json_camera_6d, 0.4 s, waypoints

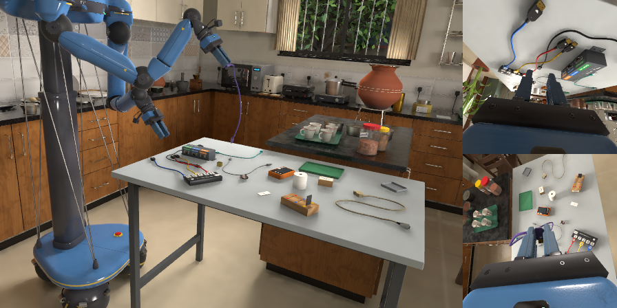R -23 -384 1478, 62 78 13, -38 44 -81, 19. L -317 -90 1660, 52 85 -2, 43 -24 87, 31. Base. Camera 556, 6 -95 -30
{"right": {"position": [-0.023, -0.384, 1.478], "rotation": [0.687, -0.450, -0.571, -0.384, 0.442, -0.811], "gripper": 0.019}, "left": {"position": [-0.317, -0.090, 1.660], "rotation": [-0.736, 0.465, 0.492, 0.428, -0.245, 0.870], "gripper": 0.031}, "base": [0.000, 0.000, 0.000]}

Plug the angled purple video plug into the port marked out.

{"right": {"position": [-0.004, -0.367, 1.501], "rotation": [0.722, -0.393, -0.569, -0.406, 0.426, -0.809], "gripper": 0.000}, "left": {"position": [-0.317, -0.090, 1.660], "rotation": [-0.736, 0.463, 0.494, 0.430, -0.244, 0.869], "gripper": 0.031}, "base": [0.000, 0.000, 0.000]}
